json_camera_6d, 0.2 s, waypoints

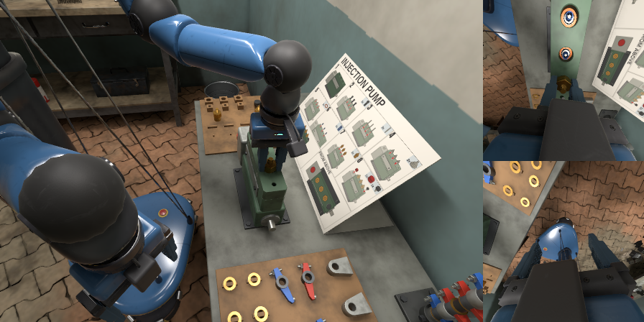R -148 181 383, -3 67 74, -56 61 -57, 94. L 62 5 554, -3 67 74, 100 -3 7, 27. Base. Camera 590, 3 -67 -74
{"right": {"position": [-0.148, 0.181, 0.383], "rotation": [0.831, 0.428, -0.355, -0.555, 0.606, -0.570], "gripper": 0.094}, "left": {"position": [0.062, 0.005, 0.554], "rotation": [-0.069, -0.742, 0.667, 0.997, -0.031, 0.069], "gripper": 0.027}, "base": [0.000, 0.000, 0.000]}

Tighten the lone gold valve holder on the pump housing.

{"right": {"position": [-0.148, 0.180, 0.382], "rotation": [0.831, 0.429, -0.354, -0.555, 0.602, -0.573], "gripper": 0.094}, "left": {"position": [0.063, 0.006, 0.554], "rotation": [0.204, -0.723, 0.660, 0.979, 0.171, -0.115], "gripper": 0.019}, "base": [0.000, 0.000, 0.000]}
